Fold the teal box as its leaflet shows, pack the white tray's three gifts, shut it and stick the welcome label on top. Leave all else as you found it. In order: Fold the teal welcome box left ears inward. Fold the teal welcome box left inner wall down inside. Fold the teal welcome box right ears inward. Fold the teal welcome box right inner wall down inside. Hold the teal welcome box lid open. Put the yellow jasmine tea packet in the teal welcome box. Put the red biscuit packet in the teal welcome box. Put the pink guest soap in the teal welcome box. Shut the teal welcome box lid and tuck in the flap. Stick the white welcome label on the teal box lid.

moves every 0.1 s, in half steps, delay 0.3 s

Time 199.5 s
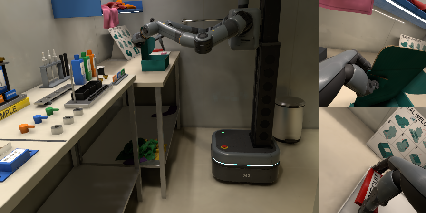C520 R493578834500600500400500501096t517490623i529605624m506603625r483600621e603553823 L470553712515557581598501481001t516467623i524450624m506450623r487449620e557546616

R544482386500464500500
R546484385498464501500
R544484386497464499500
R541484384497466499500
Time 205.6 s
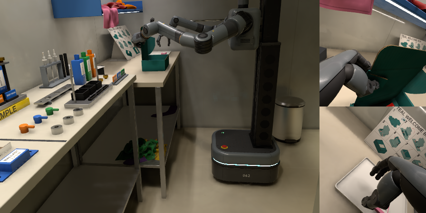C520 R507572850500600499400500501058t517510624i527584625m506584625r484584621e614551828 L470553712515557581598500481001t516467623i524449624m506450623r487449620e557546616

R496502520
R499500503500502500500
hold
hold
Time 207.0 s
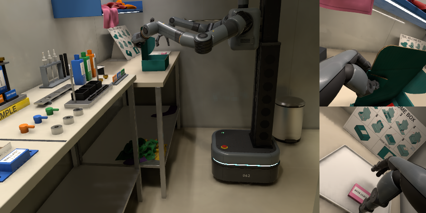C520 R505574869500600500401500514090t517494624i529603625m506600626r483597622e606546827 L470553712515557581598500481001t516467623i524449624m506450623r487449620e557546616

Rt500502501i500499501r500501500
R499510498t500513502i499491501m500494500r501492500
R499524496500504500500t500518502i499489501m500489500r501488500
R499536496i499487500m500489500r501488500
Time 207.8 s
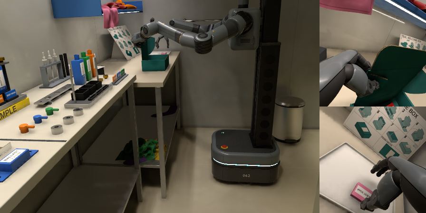C520 R505579868500600500401500516072t517505624i528591625m506596625r483594621e607549826 L470553712515557581598500481001t516467623i524449624m506450623r487449620e557546616

Rm500501500
Rt500506500i500496500m500500499 Lt502476492
Rt500499500i500499500m500499500
Rt500504500i500497500m500496500
Rt500498500i500502500m500499501
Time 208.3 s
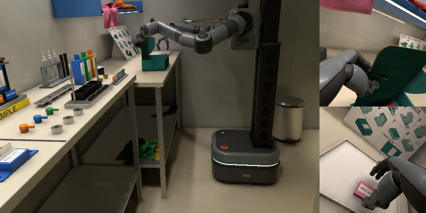C520 R505583868500600500401500517059t517509624i527584625m506586625r484585621e608551826 L470553712515557581598500481001t516467623i524449624m506450623r487449620e557546616

R500508500
R500520500m500501500
R500534500
R500544500
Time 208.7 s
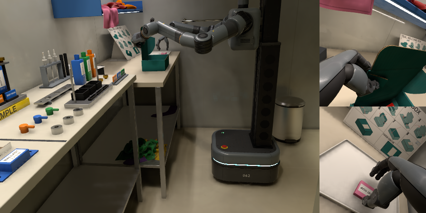C520 R505583868500600500401500517054t517512624i527582625m506584625r484584621e608551826 L470553712515557581598500481001t516467623i524449624m506450623r487449620e557546616

R502540499
R502528499
R500514500
R500508500500502500500
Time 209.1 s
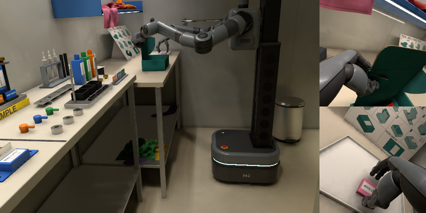C520 R505589868500600500401500517058t517510624i527584625m506584625r484584621e608553825 L470553712515557581598500481001t516467623i524449624m506450623r487449620e557546616

hold
hold
Rt500503500i500497500m500497500r500497500
Rt500508500i499491500m500491500r501491500
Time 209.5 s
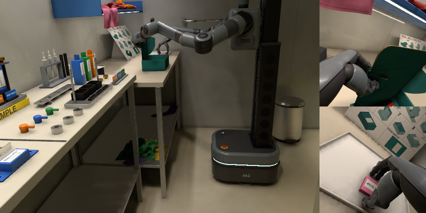C520 R505592868500600500402500517057t517510624i527584625m506584624r484584621e608554824 L470553712515557581598500481001t516467623i524449624m506450623r487449620e557546616

Rt500511500i499488500m500488500r501488500
Ri499488500m500488500r501489500
Rt501511500i499495500m500495500r500495500
Rt501503500m500501500r500497500
Rt501505499i500498499m500500499r500496500
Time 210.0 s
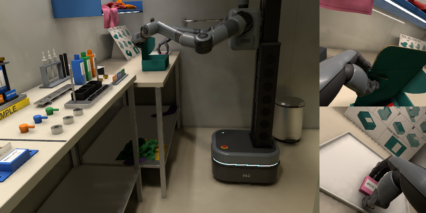C520 R505592868500600500402500518047t516512624i526576625m506577624r485576621e608554824 L470553712515557581598500481001t516467623i524449624m506450623r487449620e557547616

Rt501510498i500494498m500498499r500497499
Rt501513497i499493498m500497499
Rt501514498
Rt501515498i499493499m500496500r500499500
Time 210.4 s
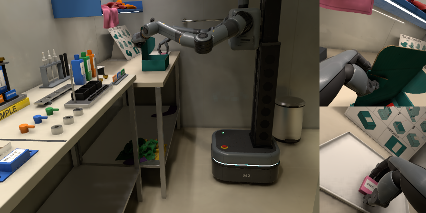C520 R505592868500600500402500518040t516515624i526571625m506573624r485571621e608554824 L470553712515557581598500481001t516467623i524449624m506450623r487449620e557547616

hold
hold
R500506500
R500502500
R500488500
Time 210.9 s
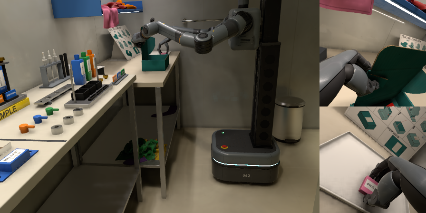C520 R505592868500600500402500518037t517516623i526570624m506570624r485570621e608554824 L470553712515557581598500481001t516467623i524449624m506450623r487449620e557546616

R500466500
R499438496
R500424485500498500500
R504432459
R507450429500498500500e531498513
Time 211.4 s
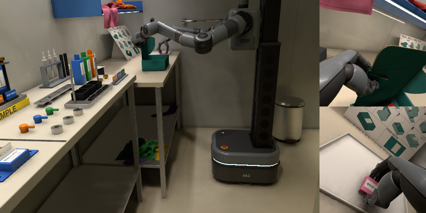C520 R505589868500600500402500518037t517516623i526570625m506570624r485570621e608553825 L470553712515557581598500481001t516467623i524449624m506450623r487449620e557546616

R511470400500496500500
R513482381499496498500
R513488374499496498500
R513488372
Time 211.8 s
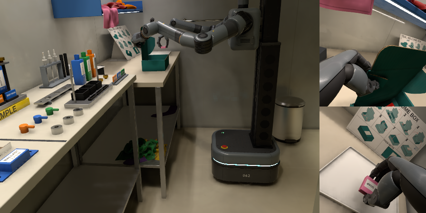C520 R505575859500600500401500517037t517516623i526570625m506570624r485570621e612551827 L470553712515557581598500481001t516467623i524449624m506450623r487449620e557547616

R513488372497496499500
R513488372497496499500
R511488373500496500500
R511488373500496500500
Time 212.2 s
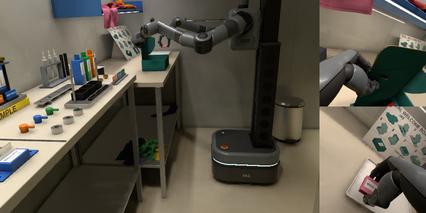C520 R508572833500600501401500514037t517516623i526570625m506570624r485570621e618555828 L470553712515557581598500481001t516467623i524449624m506450623r487449620e557547616

R511488375497496499500t500514498m500496498r500498499
R511490375497494499500
R507490374
R501492374499496498500
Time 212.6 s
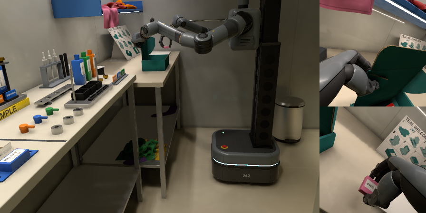C520 R511570805500600501401500512037t517516623i526570625m506570625r485570621e616558825 L470553712515557581598500481001t516467623i524449624m506450623r487449620e557547616

R492498373499496498500
R482502376500496500500
R478504375498496501500
R475504378497496499500
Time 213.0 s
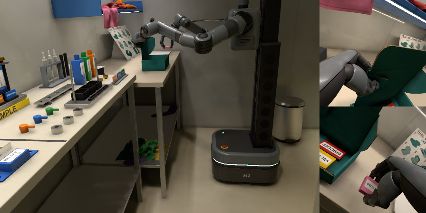C520 R512568777500600500400500509037t516516623i526570625m506570624r485570621e606561820 L470553712515557581598500481001t516467623i524449624m506450623r487449620e557547616

R464504384499496498500
R453506397500496500500
R447516418
R449526443
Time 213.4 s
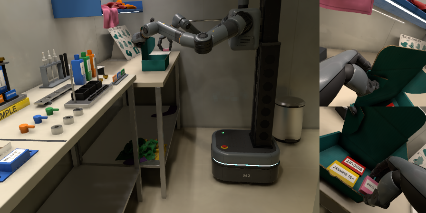C520 R508569750500600500400500506037t516516623i526570625m506570624r485570621e589562808 L470553712515557581598500481001t516467623i524449624m506450623r487449620e557547616

R464532471
R482532491
R494520502 Lt502474490i499515493m500514491r500501500
Lt501476490i499514493
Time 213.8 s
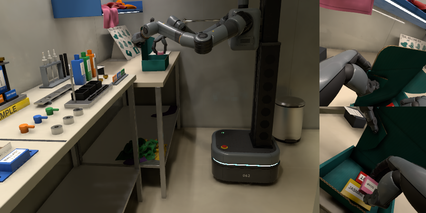C520 R497572732501600501400501505037t516516623i526570625m506570624r485570621e577560794 L470553712515557581598500481001t516467623i524449624m506450623r487449620e557547616

Lt501476491
Rm500495499r500499500 Li499514494
R500502500
R500510500
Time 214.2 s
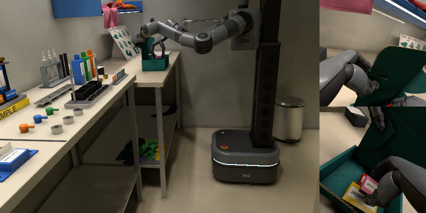C520 R495576731500600500400500504037t516516623i526570625m506570624r485570621e577561793 L470553712515557581598500481001t516467623i524449624m506450623r487449620e557547616

R500522500
R500534500
R500540500
R500536500
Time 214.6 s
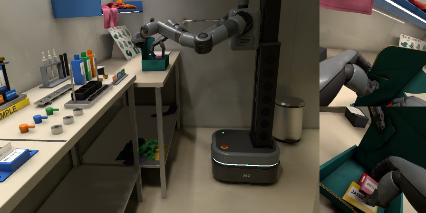C520 R495577731500600500400500504037t516516623i526570625m506570624r485571621e578561793 L470553712515557581598500481001t516467623i524449624m506450623r487449621e557547616

R501528502
R500520500
R500510500
hold
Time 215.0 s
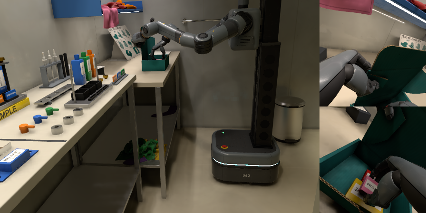C520 R495585731500600500400500504037t516516623i526570625m506570624r485571621e580564793 L470553712515557581598500481001t516467623i524449624m506450623r487449621e557547616

R500500500
hold
hold
Rt501509499i500495499m500496499r500499500
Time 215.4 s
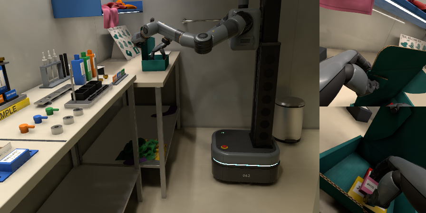C520 R495587731500600500400500504037t516516623i526570625m506570624r485571621e581565793 L470553712515557581598500481001t516467623i524449624m506450623r487449621e557547616

Rt500503500i500498500m500499500
Rt500499500i500501500m500501500r500501500
Rt500499500i500502500m500502500r500502500
Rt500499500i500502500m500502500r500503500
Rt500498500i500503500m500503500r500503500
Rt500495500i501508500m500508500r499508500
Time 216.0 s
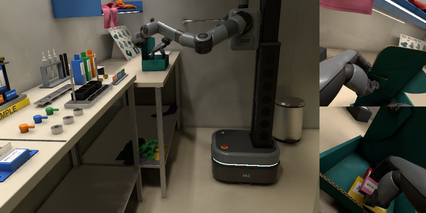C520 R495587731500600500400500504040t516515624i526571625m506571624r485571621e581565793 L470553712515557581598500481001t516467623i524449624m506450623r487449621e557547616

Rt501495500i501509500m500509500r499509500
Rt501498500
Rt501501500
hold
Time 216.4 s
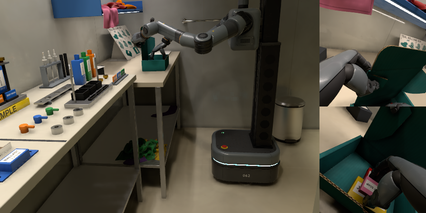C520 R495587731500600500400500504049t516512624i526577625m506577625r485577621e581565793 L470553712515557581598500481001t516467623i524449624m506450623r487449621e557547616

hold
R500496500
R501482502
R503464501
R510440499e487476504
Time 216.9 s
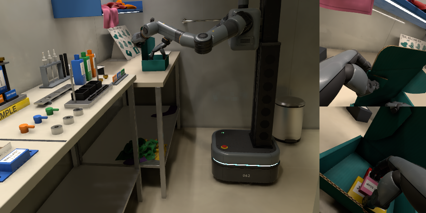C520 R495587731500600500400500504054t517511624i527582625m506582625r484582621e581565793 L470553712515557581598500481001t516467623i524449624m506450623r487449621e557547616

R519422500498500501500e486472509
R536424516492502500500
R551440536484502501500
R559466569469502501500 Lt503472489i499516492r500503499
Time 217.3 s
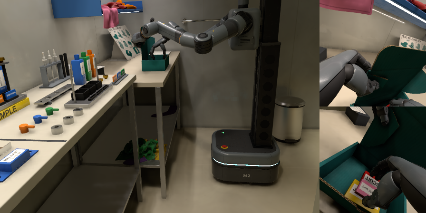C520 R496577731500600500400500504054t517512624i527582625m506582625r484582621e579563793 L470553712515557581598500481001t516467623i524449624m506450623r487449621e557546616

R558486599457504503500 Lt504468486i498518491m500515490
R542490621449506503500 Lt502475490i499514493m500513491r500502499
R521486628447506504500 Lt503472489i499516492m500514491r500502499
R499482626447506504500 Lt503474490i499515493
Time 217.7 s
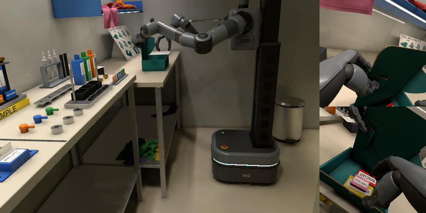C520 R507567740498598482400499506054t517512624i527582625m506582625r484582621e586564802 L470553712515557581598500481001t516467623i524450624m506450623r487450620e557547616

R478478612451506505500 Lt502476491i499514494m500513492
R445472584456504505500
R413470558461504504500
R392468538467504502500
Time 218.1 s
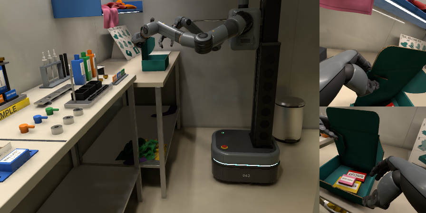C520 R510563765494584446400499510054t517512624i527582625m506582625r484582621e610573812 L470553712515557581598500481001t516467623i524449624m506450623r487450620e557547616

R388470522471504503500
R398478502478504503500
R416490484486502502500
R444500467492502502500 Lt503472489i499516492m500514491
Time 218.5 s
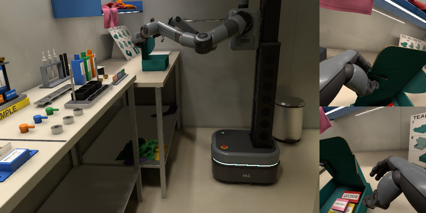C520 R491555776491565424401500512054t517512624i527582625m506582625r484582621e602572809 L470553713515557581598500481001t516467623i524449625m506450623r487450620e557547616

R472506456499502504500 Lt503476491i499514493m500513491
R502506453502502506500 Lt503474490i499515493
R519502452502502506500 Lt503470487i498517491m500514490
R518502450 Lt504466485i498519490m500515490r500503499
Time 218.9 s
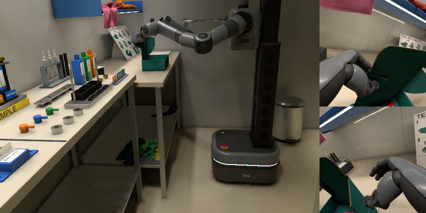C520 R475553772490557418401500512054t517512624i527582625m506582625r484582621e588566803 L470553713515557581598500481001t516467623i524450624m506450623r487450620e557547616

R511500448501500502500 Lt504468486i498518491
R503502457 Lt503475490i499514493m500513491r500502499
R497500471t501499500 Lt503476491i499513494m500513492
R497500484 Lt503474490i499515493m500513491
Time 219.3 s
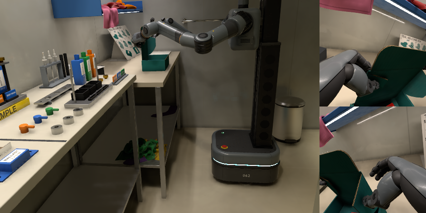C520 R478553762487557419401496513053t516512623i527582625m506582625r484582621e590570800 L470553712515557581598500481001t516467623i524450624m506450623r487450620e557547616

Rt501499500 Lt504470487i499517491m500514490
Lt503472488i499516492m500514491
Lt503476491i499514494m500513492
R501500496t501503500i500497500m500497500r500497500
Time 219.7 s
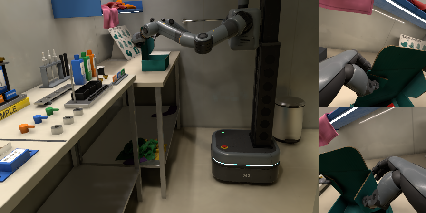C520 R478553757487557419401496513053t516512623i527582625m506582625r484582621e590571798 L470553712515557581598500481001t516467623i524450624m506450623r487450620e557547616

R501500489t501505500i500495500m500495500r500495500
R501500483t501505500m500495500 Lt503472489i499516492m500514491
R498498480t501499500i500495500m500495500r500495500 Lt504468486i498518490m500515490r500503499
R495500483i500495500m500495500r500495500 Lt504470487i498517491
R494500487i499495500m500495500r500495500 Lt503476491i499513494m500513492r500502499
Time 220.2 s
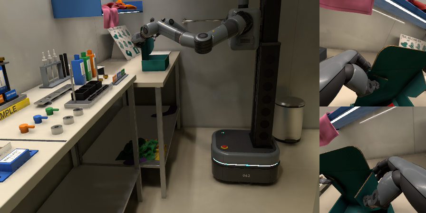C520 R478553755487557419401496513047t516514623i526578625m506579625r485579621e590571798 L470553712515557581598500481001t516467623i524450625m506450623r487450620e557547616

Ri499495500m500495500r500495500
R499500496i499495500m500495500r500495500
Ri499494500m500495500r500495500 Lt503472488i499516492m500514490
R499500498i499494500m500495500r500495500 Lt504468486i498518491m500515490r500503499
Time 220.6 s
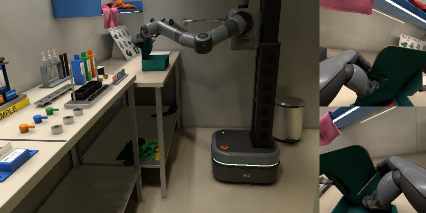C520 R477553752487557419401496513044t516512623i526572625m506573625r485573621e589571797 L470553712515557581598500481001t516467623i524450624m506450623r487450620e557547616

Ri499494500m500495500r500495500 Lt505465483i498520489m500516489
R497500499i499494500m500495500r500495500 Lt504468486i498518491m500515490
Ri500499500m500495500r500495500 Lt504467485i498519490m500516489
Rm500495500r500495500 Lt505465484i498520490r500504498
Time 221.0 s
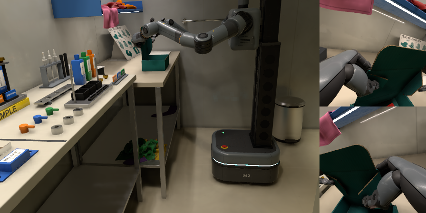C520 R477553752487557419401495513037t516512623i525565625m506566625r486567621e589571796 L470553712515557581598501481001t516467623i524450624m506450623r487450620e557547616

Rt501504500i500497499m500499500r501494500
Rt502521498i499488497m500496498r501494500
R497500499t503537492i498480493m500492496r500495498
Rt504543486i498477490m500489495r501493497
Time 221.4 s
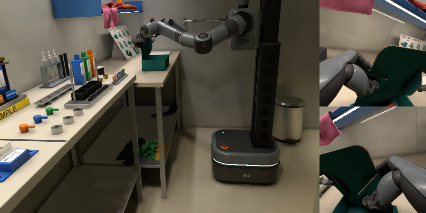C520 R477553752487557419401495513035t516511623i525563625m506562625r486561621e588571796 L470553712515557581598500481001t516467623i524450624m506450623r487450620e557547616

Rt503530489i498479490r500494498
Rt502524490i498475488m500489497r500497499
Ri498474488m500489497
Rt502520492i498476490m500490497
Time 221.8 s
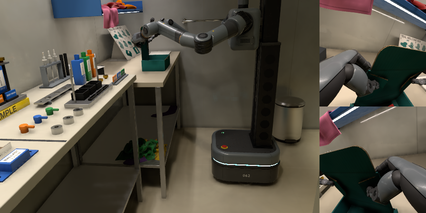C520 R476553752487557419401496513002t518536620i524554623m506555622r487555619e588571796 L470553713515557581598501481001t516467623i524450624m506450623r487450620e557547616

R502502499t502520492i498479490m500492497 L501502497501498502500
R508502500501500504500t503525489i498477488m500492496 L511508496500492508500
R516504497503500510500t503529486i498476486m500491495r500499500 L524514495501488516500
R522506497502500514500 L529516493502492520500
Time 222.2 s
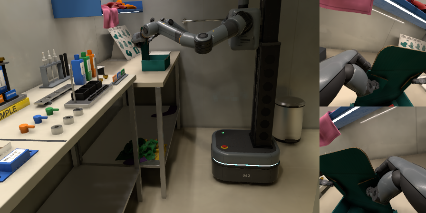C520 R476553752486557419401495513002t517533622i524551624m506551623r487553619e588571796 L470553713515557581598501481001t515467623i524450624m506450623r487450620e557547616

R523508499502502518500t504533484i498472486m500487494 L528520495502496520500
R523512499503502522500m500486494r500499500 L524522497502498520500
R525514500505500524500 L524526497502500520500
R527520500505500524500 L524532497503500522500
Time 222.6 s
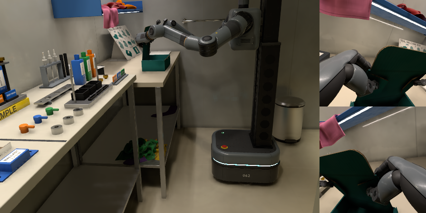C520 R480553751482557420402487513001t516533622i524550624m506551623r487553619e592574796 L475553712503556582598514486001t515467623i524450624m506450623r487449621e562550611

R525526499503502524500 L522536497503500522500
R523530499503502522500t504535484m500487492r500498499 L520540496502498520500t507462480i498520488m500510495
R519532500505500522500 L514544498502498520500
R514536504504500520500 L510546499502498518500
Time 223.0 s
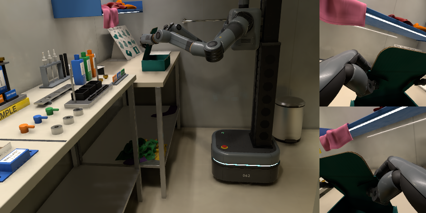C520 R486555750471554421406468513001t516532622i524549624m506550624r487552619e601581796 L481555711494554584594532487001t515468623i524451624m506450623r487448621e569556608

R510532505503502518500t506537483i498477487 L506542500501498516500
R509530503503502516500 L505540496502498514500
R505526503502500512500i498480488m500486492 L503534495501500510500i499517490r501509496
R499520504 L497528497
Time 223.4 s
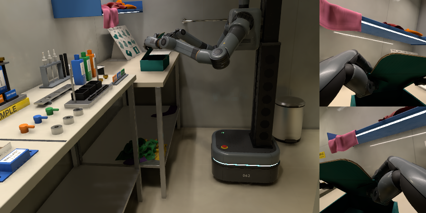C520 R491559749461550423413452513002t515530623i523546623m506550624r487553619e610587794 L486559710485550585587548487001t514468623i524452623m506449624r487445622e577566608

R495514506
Ri498481490 L489520499501498496500
hold
L491518499
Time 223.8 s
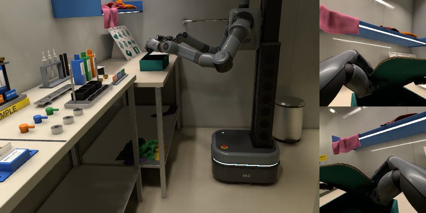C520 R493562749456547424418444512002t514529623i523545623m506550624r487554620e616589793 L487562710481548586582556487001t514468623i524453623m506448624r487445622e581571609

Rt506528489i499487493m500489494r500497499
Rt502509498i500496498m500497498r500499500
Rt500499500i500501500m500501500r500501500 L491516499
Rt500499500i500501501m500502500r500502500 L493514498t510461480i499516491m500512494
Rt500499499i500502500m500502500r500502500 L494510500
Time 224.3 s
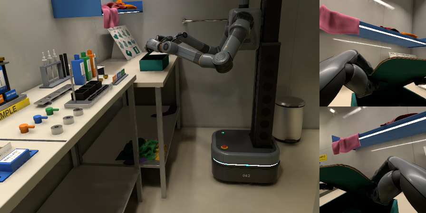C520 R493562749456547424418444512002t514529623i523545623m506550624r487554620e616589794 L487562710480547586581557488001t514468623i523453623m506448624r487445622e581572609

Rt500499499i500502500m500502500r500502500 L496508499
Rt501497500i501509501m500508500r499506500 L498506501
Rt502493500i502522499m500512499r499510500
R497504503t503488500i503529497m500519500r499514501 L498506501
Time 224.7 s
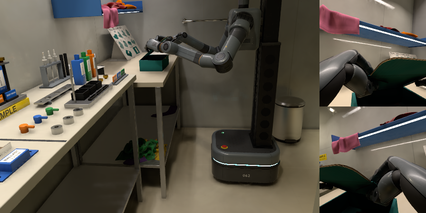C520 R492562750457548423417445512008t514526623i524548624m506553625r487557620e616589794 L487562710480548586582557488001t514468623i523453623m506448624r487444622e581571609

R500498513501500497500t503482499i502522498m500519500r499515501
R502492527502502493500t503482500i501516501m500516501r499514501
R508484552505504488500t503486499i501507502
R511478570507504483500
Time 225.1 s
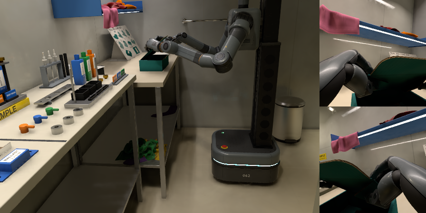C520 R492563750457548423417446512031t515518623i525566623m506565624r486567620e616589794 L487561710480548586582556488001t514468623i524453623m506448624r487444622e581571609

R515470569513500481500t499504501m500501500
R521460548522496485500t498510501i500499500
R531446511536490489500t498511501
R537434478550482493500t499509500 Lt511461480i499516492m500513493r501510495
